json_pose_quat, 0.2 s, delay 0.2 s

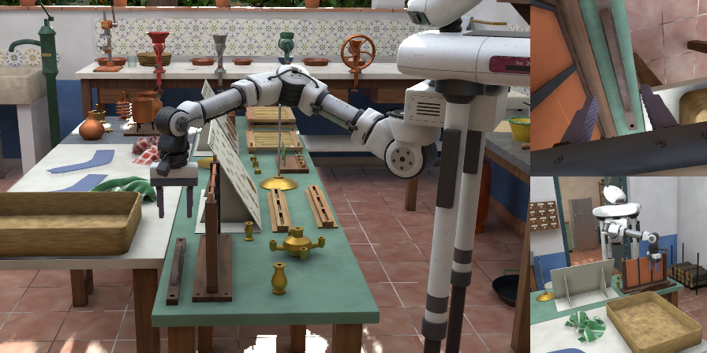R 726 318 156, 1 0 -100, 86 51 0, 56. Base. Camera -144 1582 690, 43 -86 -28, -89 -45 1
{"arm": {"position": [0.726, 0.318, 0.156], "rotation": [0.003, 0.497, 0.868, 0.000], "gripper": 0.056}, "base": [0.000, 0.000, 0.000]}

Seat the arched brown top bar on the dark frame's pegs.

{"arm": {"position": [0.726, 0.316, 0.099], "gripper": 0.049}}
